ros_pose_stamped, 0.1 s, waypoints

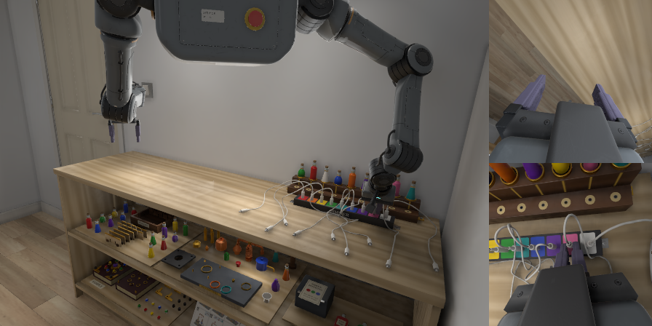R 16 -539 57, 46 -36 -81, -61 -79 0, 11. L 544 347 206, 0 0 -100, 0 -100 0, 94. Base. Camera -800 120 479, 94 -22 -28, -21 -98 3
right_pose: {position: {x: 0.0163, y: -0.5392, z: 0.0574}, orientation: {x: 0.901, y: -0.308, z: 0.290, w: 0.100}}
right_gripper: {position: 0.0106}
left_pose: {position: {x: 0.5441, y: 0.3470, z: 0.2060}, orientation: {x: 1.000, y: 0.000, z: 0.000, w: 0.000}}
left_gripper: {position: 0.0940}
base: {forward: 0.0000, left: 0.0000, turn_left: 0.000}

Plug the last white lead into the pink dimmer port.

right_pose: {position: {x: 0.0150, y: -0.5370, z: 0.0490}, orientation: {x: 0.903, y: -0.310, z: 0.283, w: 0.097}}
right_gripper: {position: 0.0000}
left_pose: {position: {x: 0.5441, y: 0.3473, z: 0.2060}, orientation: {x: 1.000, y: 0.000, z: 0.000, w: 0.000}}
base: {forward: -0.0001, left: -0.0001, turn_left: 0.000}
